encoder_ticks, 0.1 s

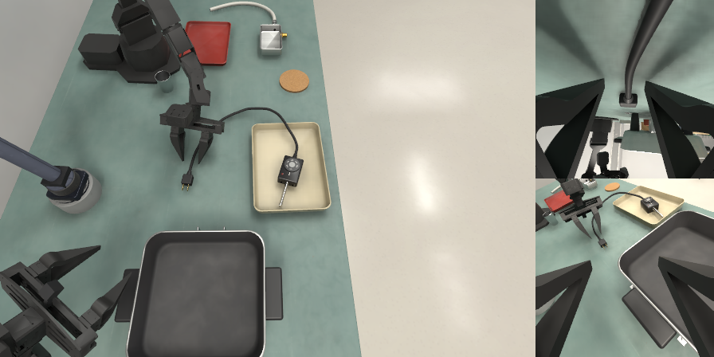R joints 61 -39 149 -1 12 -171, 215 -197 190, 42 74 -53, 83 -55 -12, 66. L joints 47 14 129 78 33 -117, 253 107 16, -10 -67 -74, 99 -13 -2, 40. Camera 460 -278 664, -1 46 -89, 100 5 1
2737,1607,3739,2038,2183,99,66,2577,2207,3512,2930,2426,718,40

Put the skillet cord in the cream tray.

2737,1607,3739,2038,2183,99,66,2577,2208,3512,2934,2426,714,39
